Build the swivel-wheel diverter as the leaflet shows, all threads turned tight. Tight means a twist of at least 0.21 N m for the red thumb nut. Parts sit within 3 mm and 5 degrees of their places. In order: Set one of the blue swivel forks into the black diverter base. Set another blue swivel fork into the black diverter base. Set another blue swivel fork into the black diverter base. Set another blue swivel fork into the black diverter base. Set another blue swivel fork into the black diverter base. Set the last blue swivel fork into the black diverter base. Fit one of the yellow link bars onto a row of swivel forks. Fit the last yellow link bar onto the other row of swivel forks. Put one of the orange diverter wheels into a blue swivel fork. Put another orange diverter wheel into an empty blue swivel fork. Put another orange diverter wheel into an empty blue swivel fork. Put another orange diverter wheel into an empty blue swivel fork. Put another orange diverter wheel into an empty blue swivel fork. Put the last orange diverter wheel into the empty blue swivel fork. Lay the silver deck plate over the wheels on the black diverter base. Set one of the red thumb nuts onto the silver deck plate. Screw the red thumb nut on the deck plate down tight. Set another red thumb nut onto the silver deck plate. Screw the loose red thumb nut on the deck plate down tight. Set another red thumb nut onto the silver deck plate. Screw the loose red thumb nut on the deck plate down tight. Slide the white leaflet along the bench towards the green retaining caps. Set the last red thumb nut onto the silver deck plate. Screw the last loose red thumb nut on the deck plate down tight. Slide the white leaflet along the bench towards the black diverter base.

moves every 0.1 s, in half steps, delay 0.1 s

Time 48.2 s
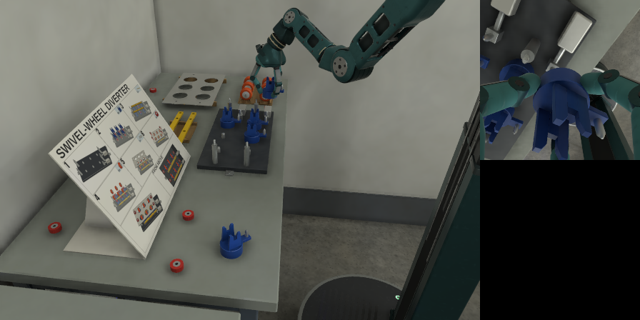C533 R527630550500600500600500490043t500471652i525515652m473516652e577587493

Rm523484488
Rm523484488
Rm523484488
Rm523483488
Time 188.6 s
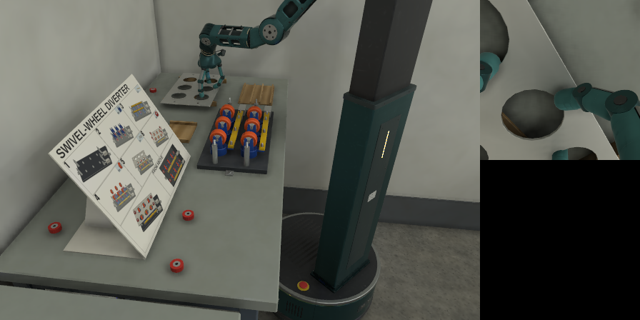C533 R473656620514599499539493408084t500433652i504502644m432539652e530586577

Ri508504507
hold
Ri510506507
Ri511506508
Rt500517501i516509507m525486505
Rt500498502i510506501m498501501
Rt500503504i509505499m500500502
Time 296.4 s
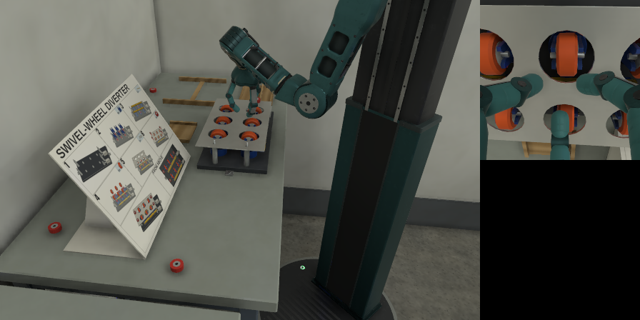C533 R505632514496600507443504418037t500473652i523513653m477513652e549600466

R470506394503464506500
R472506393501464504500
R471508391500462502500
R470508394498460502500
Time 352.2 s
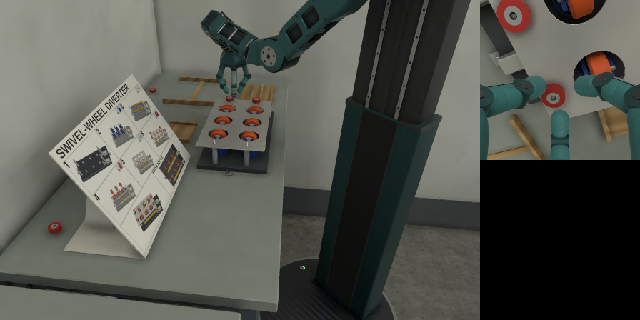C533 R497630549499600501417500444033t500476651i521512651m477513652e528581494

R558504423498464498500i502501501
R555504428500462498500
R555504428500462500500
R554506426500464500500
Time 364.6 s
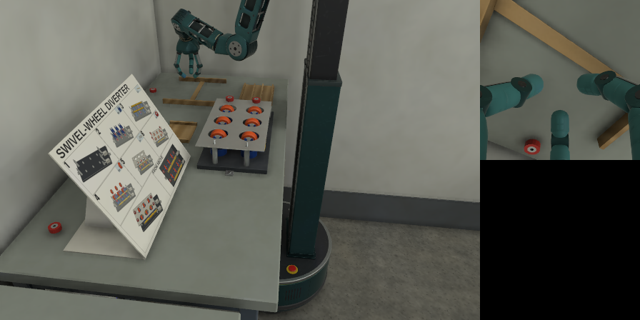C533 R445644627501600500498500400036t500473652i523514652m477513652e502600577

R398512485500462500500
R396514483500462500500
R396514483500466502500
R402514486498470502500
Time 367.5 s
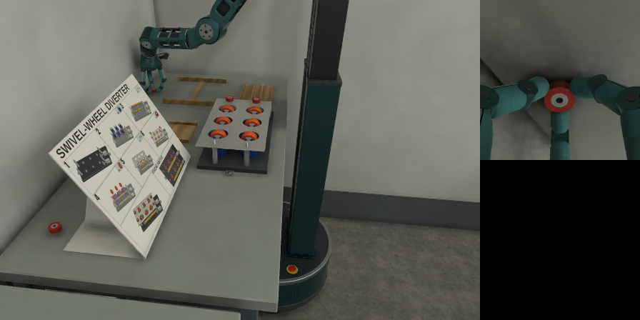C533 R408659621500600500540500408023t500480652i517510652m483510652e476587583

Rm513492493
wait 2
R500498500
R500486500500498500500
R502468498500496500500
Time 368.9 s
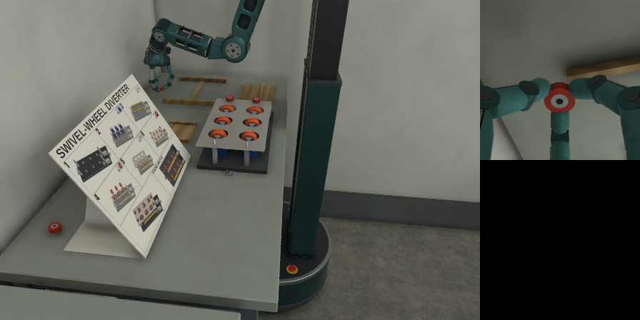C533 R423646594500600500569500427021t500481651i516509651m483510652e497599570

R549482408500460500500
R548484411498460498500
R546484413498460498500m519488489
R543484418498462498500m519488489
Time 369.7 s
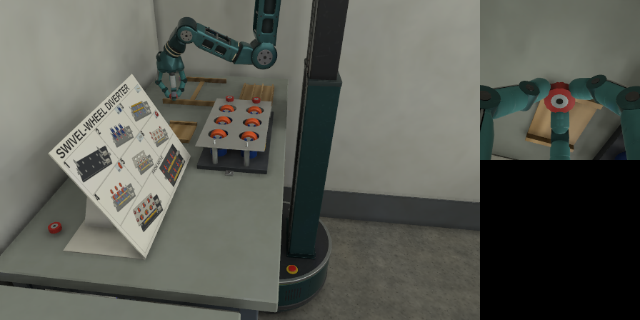C533 R442639557499600501597501477021t500481651i516509651m483510652e520603565

R541484420498462498500m519487489
R541484420498462498500m518487489
R543484420498460500500m518487489
R545484419498460500500m518487489
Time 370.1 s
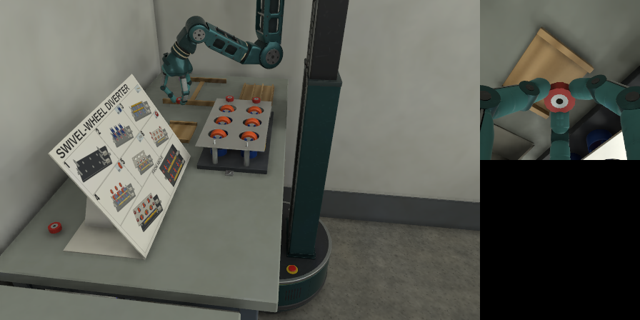C533 R451635540500600501600500505021t500481651i516509651m483510652e524603566

R545484417500462498500m518487489
R542484416500462498500m518487489
R544482413498462498500m518487489
R546482411498460498500m518487489
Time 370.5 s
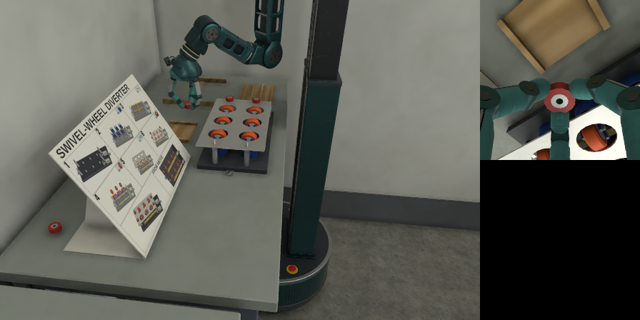C533 R461632523500600501594500533021t500481651i516509651m483510652e523603566

R548480411500462498500i484492492m518487489
R551480406500462498500m518487489
R553480404498464500500m518487489
R551480404498464500500i484492491m518487489
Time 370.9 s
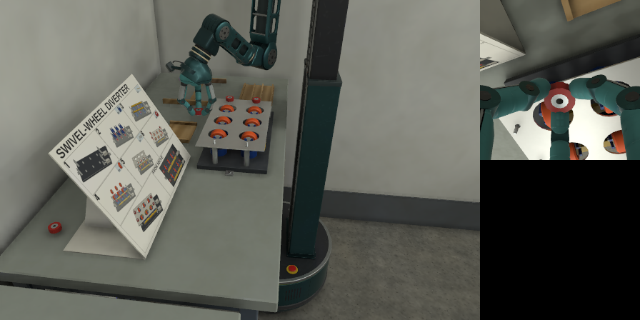C533 R471628503500600501581500558021t500481651i516509651m483510652e519603561

R549482406498468498500i484492491m518487489
R548486411500472498500i484492491m518487489
R537498431500478498500m518487489
R522514460498486498500t499512494i486493493m516488490
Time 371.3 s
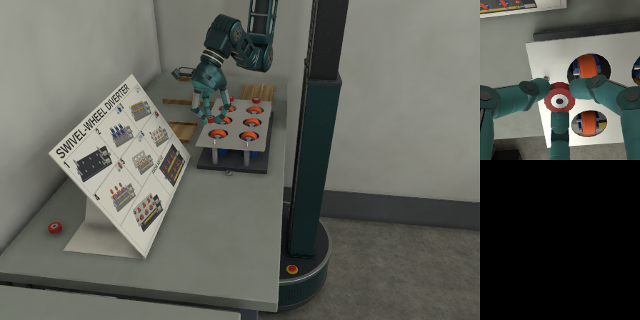C533 R481624484499600501566500575021t500481651i516509651m483510652e515601550

R507522485498492498500t499514494i484492492m518487489
R502520500t499509496i490495496m512490493
R498512502i490495495m512490493
Ri490495495m512490493
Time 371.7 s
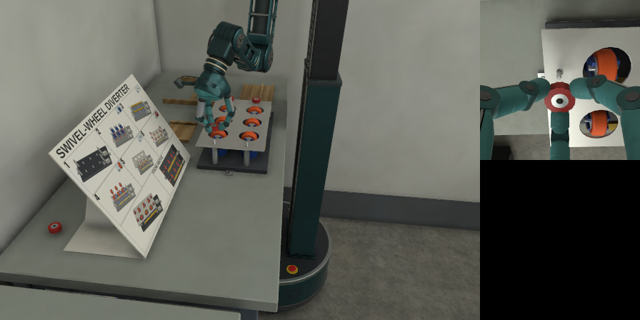C533 R483628481500600500562499578022t500481652i517510651m483510652e515601548

Ri489495495m513490493
Ri489495495m513490493
Ri490495495m513490493
R500508500i490495495m513490493
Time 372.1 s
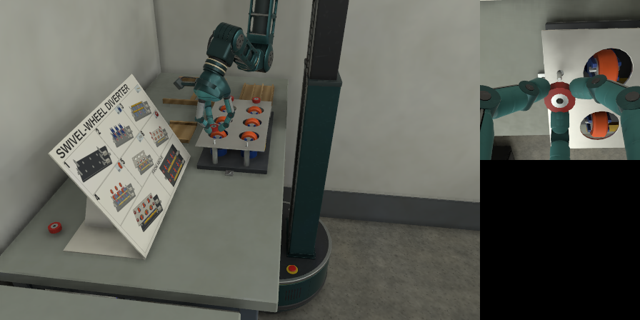C533 R483629480500600500562500578022t500481652i517510651m483510652e516601549

R502526500i490495495m513490493
R502536500i490495495m513490493
R500532500i490495495m513490493
R500526500i490495495m513490493
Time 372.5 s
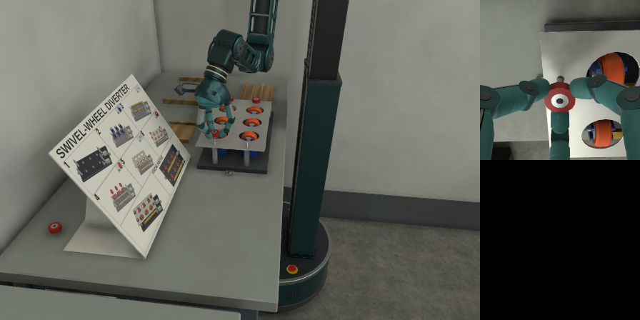C533 R483634480500600500562500578022t500481652i517510651m483510652e516601550

R500524500i490495495m513489492
R500520500i490495495m513489492
Ri490496495m513489492
Rt499509496i490495496m513489493
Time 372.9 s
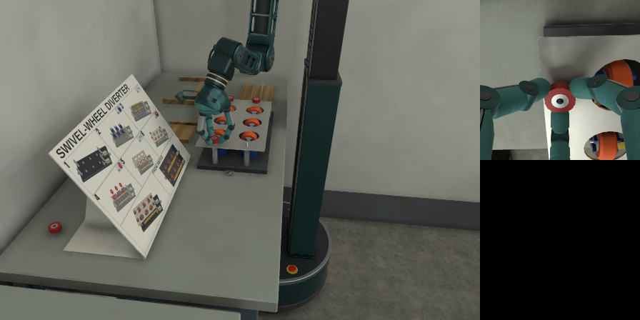C533 R483638480500600500562500578022t500481651i517510651m483510651e517602552

Rt499511495i487494494m514488492
Rt499509496i490496496m513489493
R500502500500506500500t499512495i486494493m515488491
R500502500500518502500t499513493i484492491m517487489
R500502500500542500500t499514493i483492491m518486489
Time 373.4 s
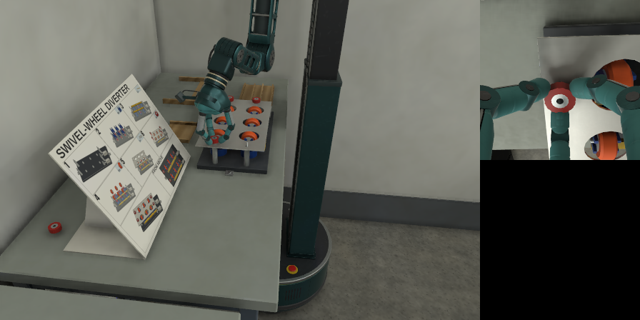C533 R483638480500600500563500577022t500481651i517510651m483510652e517602552

R500502500500574500500t499514493i483492491m518486488
R500502500500594500500t499516492i481491489m521485486
R500502500500602500500t499517492i480490489m522484486
R500502498500604500500t499517491i479490488m522484485
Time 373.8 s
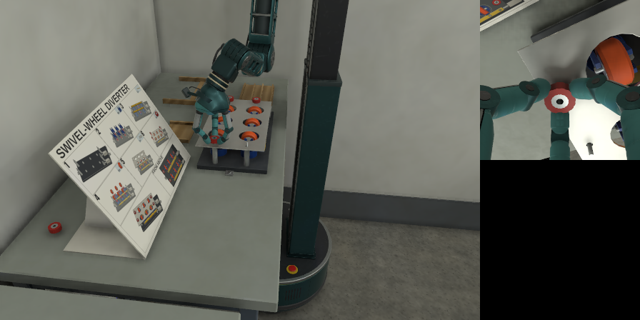C533 R483638480500600500591500540021t500481651i516509651m483510651e517601548

R500502498502604500500t499517491i479490488m522484485
R500500498502580500500t499517491i480490488m522484485
R500500498502542500500t499517491i479490488m523483485
Rt499517491i479490488m523483484
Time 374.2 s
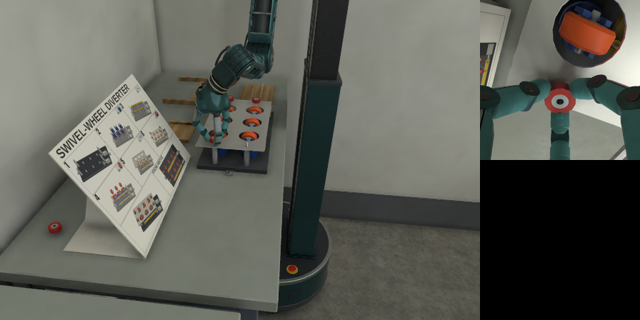C533 R483638480500600499596500473021t500481651i516509651m483510651e515598538

Rt499518491i479490488m523483484
Rt499518491i479490488m523483484
Rt500509496i489495495m512491493
Rt500500499i499500500m501500500
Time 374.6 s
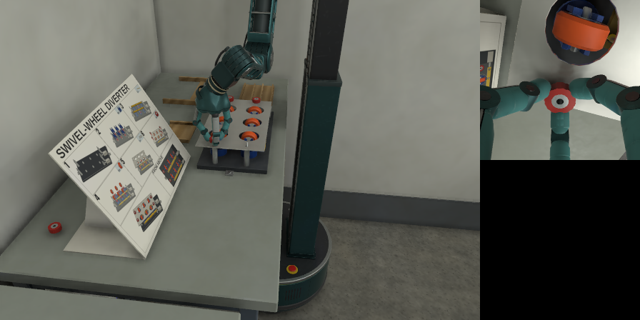C533 R483638480500600500595500468021t500481651i516509651m483510651e515598537

R500498498500498500500t500499500i501500500m499500500
R500494498500494500500t500499500
R500484498500484500500
R500472500500472500500
R500472502500474500500t500501499
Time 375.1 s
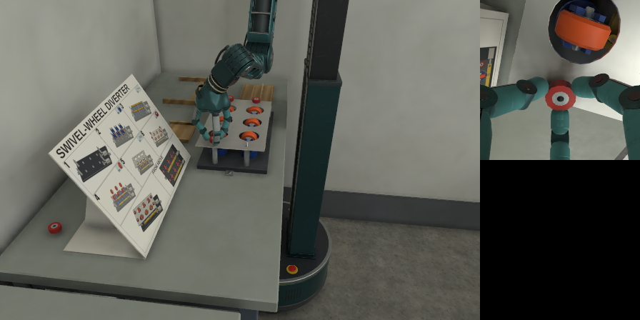C533 R483637480500600500596500473026t500479651i519511652m482511652e515598537

R500486502500486500500t500501500i500500499m499500500
Rt500499501i502501501m498501501
Rt500498501
Rt500497501i502501501
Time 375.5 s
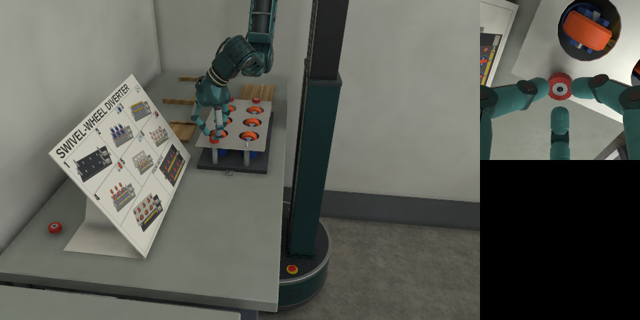C533 R483633480500600500599500485025t500479651i518510651m481511652e515598538

R500500500500480500500t500504501i497498501m504498501
R500500500500442500500t500510500i492495500m508495500
R500500502500412500500t500508497i490494496m510494495
R500500502500404500500t500501500i499499500m502499500
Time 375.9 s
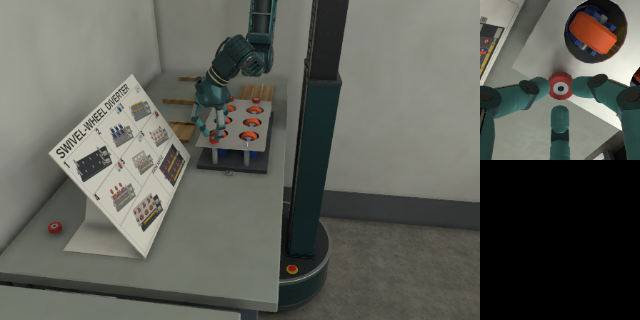C533 R483633480500600500600500504020t500482653i516509653m484509653e516599541

R500500502498402500500t500502501i498499501m502499501
R500500500498402500500t500510496i488493494m512493494
R498500500500424500500t500501500i500500501m501500500
R498500498500462500500t500504498i494497497m506496497
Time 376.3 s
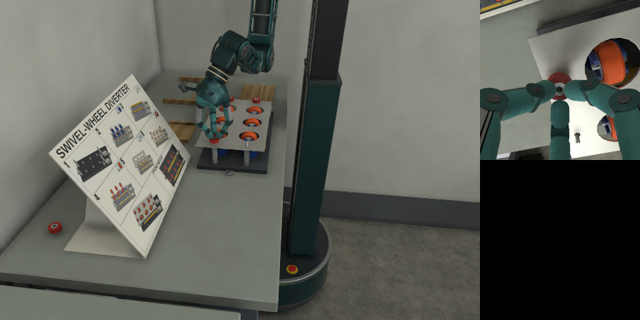C533 R483633480500600500573500568005t500489651i509505651m491505651e517601550

R500500500t500506497i492495495m509495495
Rt500501500i498499499m501499500
Rt500496503i504502503m495503503
hold
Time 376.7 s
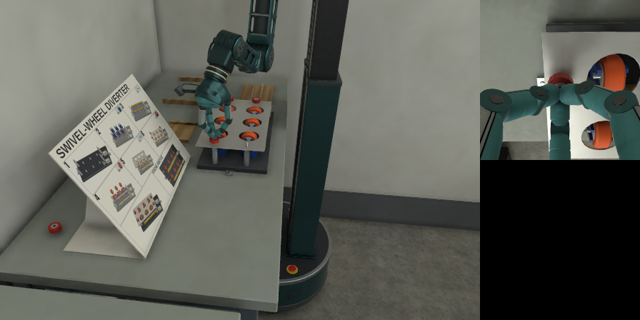C533 R483633480500600500561500579000t500491650i507504650m494504650e516601551

R500502500i503502502
R500516500
R500528500500508500500
R500522502500546500500
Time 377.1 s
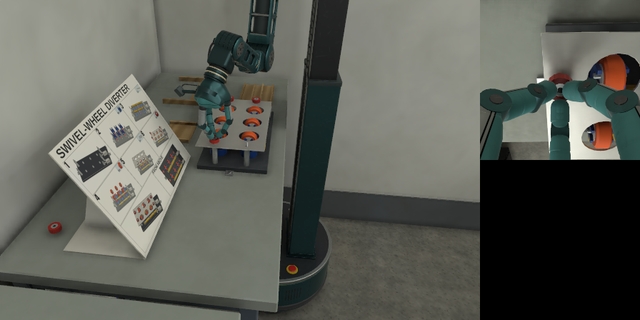C533 R483634480500600500561500579008t500487653i510506652m489506652e516601551

R500522500502588500500
R500522500502610500500
R500522500502614500500i502501502
R500520500502616498500m499501502
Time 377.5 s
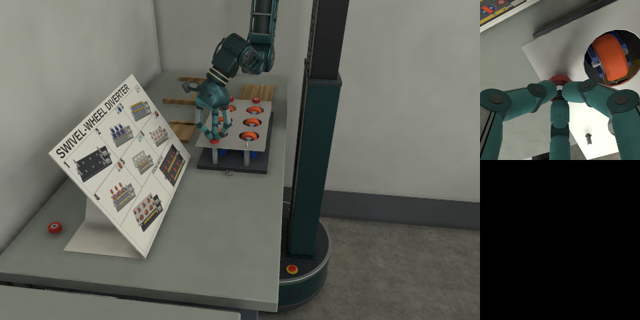C533 R483635480500600499592501539007t500487653i510506651m489506651e517600546

R498518498502608498500
R498506498504570499500i503502502
R500494498504522501500i503502502
R500492500502460500500i503502502m498501502
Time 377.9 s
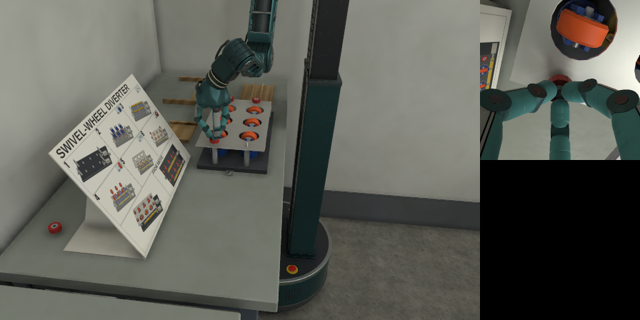C533 R483635480500600499596500471007t500487653i510506652m490506652e515597536

R500494502500412500500
R501496506500392500500i499500500m500500499
R501498504498388500500
R498500500498386500500
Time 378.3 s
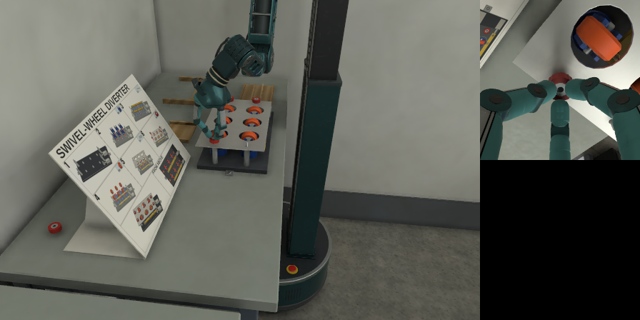C533 R483634480500600501598500520010t500487653i513507653m488507653e516600543

R498504498500394500500
R498514498500434500500
R500526500498482500500i499500499
R502522502500542500500
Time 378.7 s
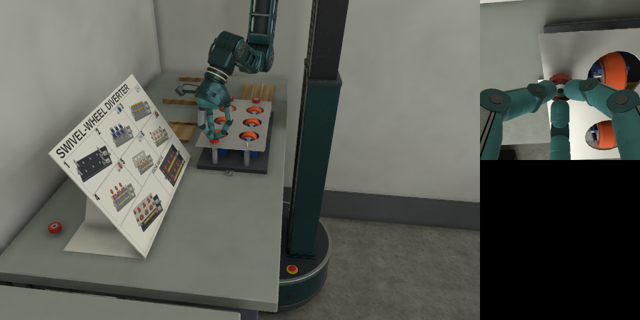C533 R483634480500600500563500578009t500487653i511507653m489507652e516601551

R502522502502588498500
R500520500502610498500m500500502
R500520500502616500500i501501502
R500520500502618500500m499500502
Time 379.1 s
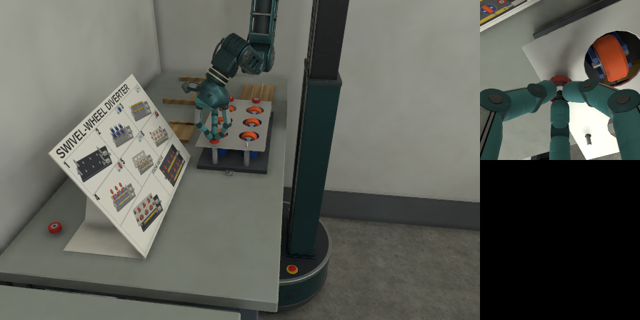C533 R483635480500600499592500540008t500487653i510506651m489506651e517600547

R500518500502610500500
R500506500504572499500i502501502m498501502
R500494498504522499500t500500499
R500492500502462500500i503502502
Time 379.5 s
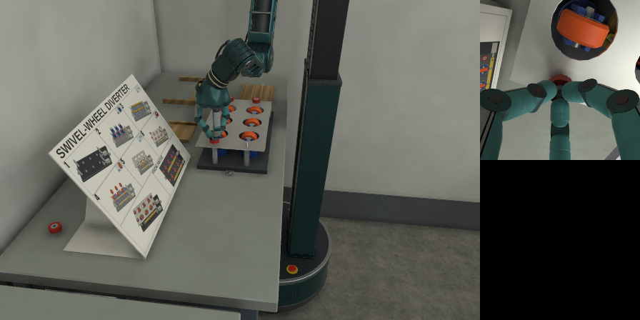C533 R483635480500600499596500471007t500487653i510506652m490506652e515597536

R500494502500414502500i502501501
R501496506500392502500t500500501i500500499
R501498504500388500500m500500499
R498500500500388500500
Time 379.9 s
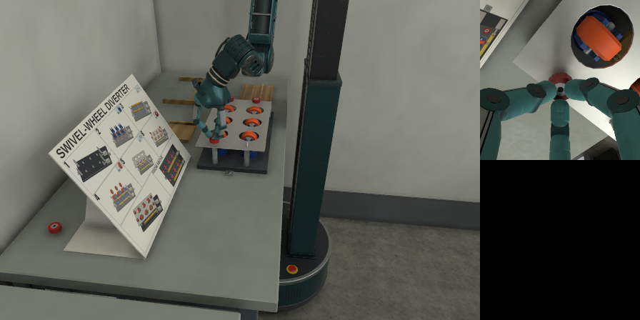C533 R483634480500600500598500520010t500487652i512507653m488507653e516600543

R498504498498394500500
R498516498498432500500
R500526500498482500500
R500522502500542500500i500500501
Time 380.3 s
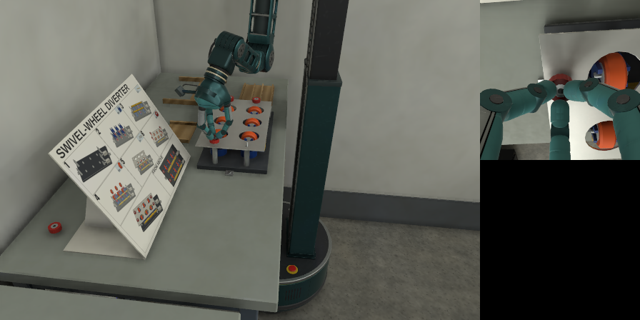C533 R483635480500600500563500578009t500487653i511506652m489506652e517601551

R500522502502588500500m500500501
R500520502504612497500
R500522500504616497500t500500499m499500502
R500522500502618500500i501501502
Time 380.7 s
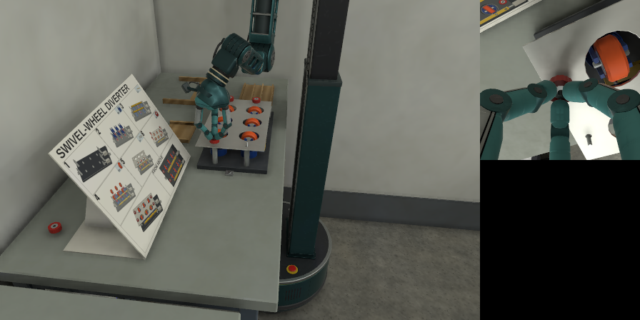C533 R483635480500600499592501539008t500487653i510506651m489506651e517600546

R500518500502610500500
R500506500502570500500
R500494498504522501500i502501503
R500492500502462502500t500503499i498499499m503498499
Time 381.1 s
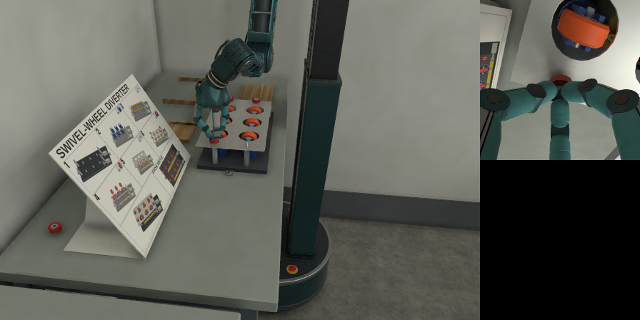C533 R483635480500600499596499471007t500487652i510506652m490506652e515597536

R502494502500416500500t500500501i501500500m499500500
R503496506500392500500
R501498504500388500500
R498500502500386500500
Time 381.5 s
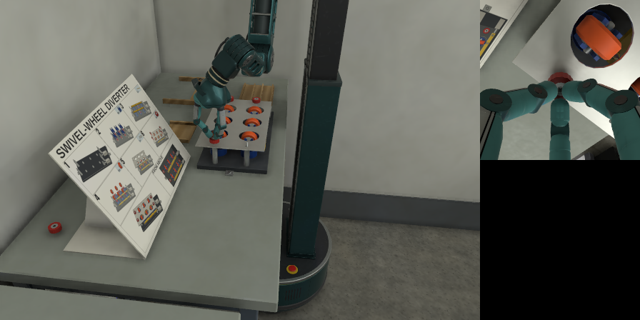C533 R483634480501600500598499520007t500488653i510506652m490506652e516600543

R498504498498394502500
R498516498498434502500
R500526500500482500500
R500522502500542498500
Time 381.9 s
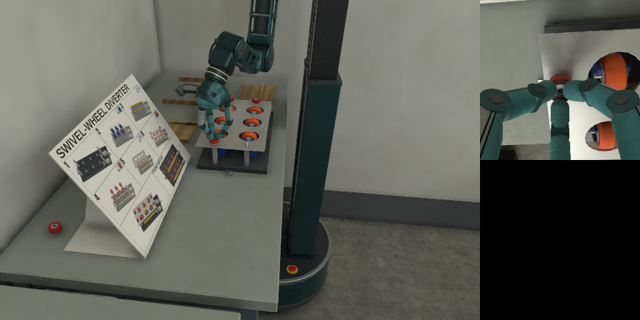C533 R483635480499600500563500578008t500487653i511506652m489506652e517601551

R500522502502588498500
R500522500502610500500
R500522500504616499500
R500522500502618500500i502501502
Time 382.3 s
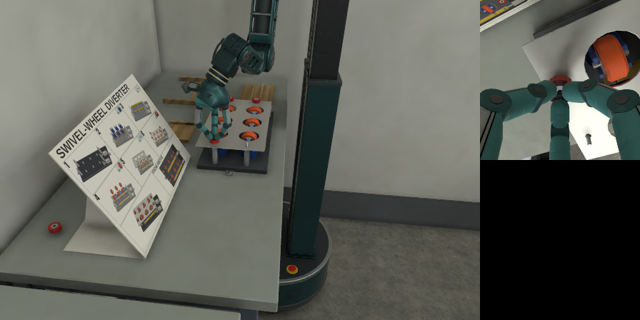C533 R483635480500600499592501540007t500487653i510506651m489506651e517600547

R500518500502610500500t500500499m499501502
R500506500502572500500
R500494498504522499500i503501503
R500492498502462500500m498501502
